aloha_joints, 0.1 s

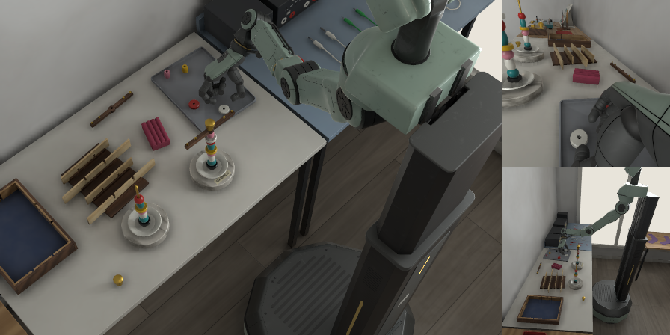R joints 24 38 40 42 -98 -73, 597 -75 29, -40 26 -88, 54 84 0, 26, tips 22 25 129, 22 87 130, 8 52 89, -13 48 80. Torso joints 666. Base. Camera -325 785 1726, 35 -38 -85, -71 -70 2
[0.419, 0.668, 0.704, 0.725, -1.710, -1.268, 0.23, 0.022, 0.025, 0.129, 0.022, 0.087, 0.130, 0.008, 0.052, 0.089, -0.013, 0.048, 0.080, 0.666, 0.000, 0.000, 0.000]

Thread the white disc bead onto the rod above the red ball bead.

[0.418, 0.663, 0.717, 0.722, -1.710, -1.263, 0.23, 0.022, 0.025, 0.129, 0.022, 0.088, 0.130, 0.008, 0.053, 0.089, -0.013, 0.048, 0.080, 0.666, 0.000, 0.000, 0.001]
